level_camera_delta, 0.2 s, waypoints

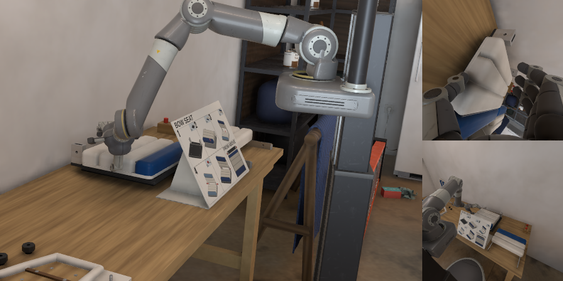R -304 554 1730, -32 55 77, -24 -83 50, 101, tips 0 -64 176, 30 60 178, 0 60 178, -30 60 178. Base. Camera 679, 2 28 96, 100 -7 0

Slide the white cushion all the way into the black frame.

R507500518501500500498t500502499i500500500m500500500r500501500 B500500500
